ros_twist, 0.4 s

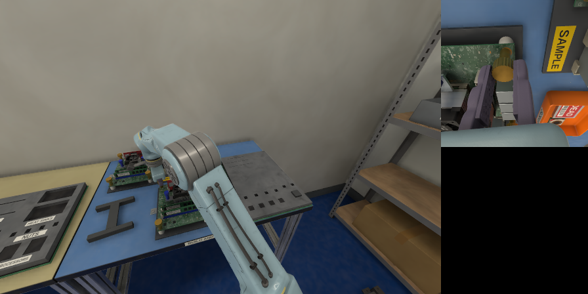R 586 269 47, 0 0 -100, 98 18 0, 21. Camera 26 160 526, 82 -23 -53, -28 -96 0

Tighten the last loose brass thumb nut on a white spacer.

twist: {linear: {x: 0.002, y: -0.007, z: 0.000}, angular: {x: 0.00, y: 0.00, z: -0.74}}
gripper: {position: 0.000}
